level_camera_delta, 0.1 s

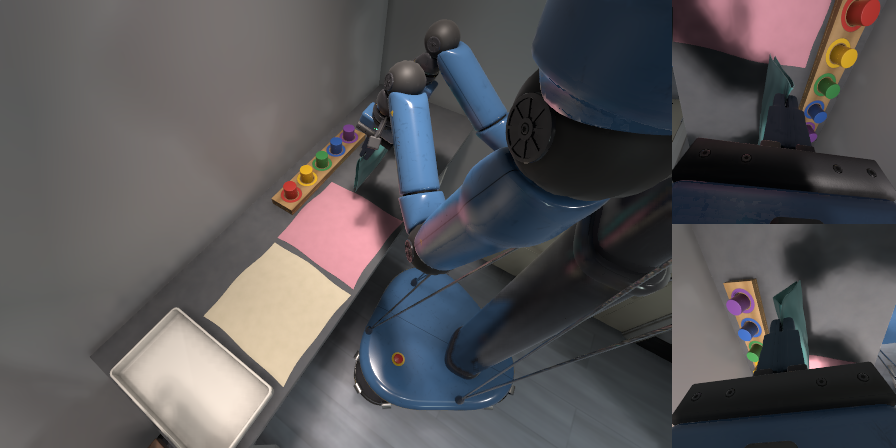R 174 571 768, -25 95 16, 81 30 -51, 2. L 73 570 607, -25 95 16, -81 -30 51, 2. Base. Camera 748, -1 83 56, 100 1 0

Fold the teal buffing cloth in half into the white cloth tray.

R499500499500500500499 L499500500500500500501 B504506548
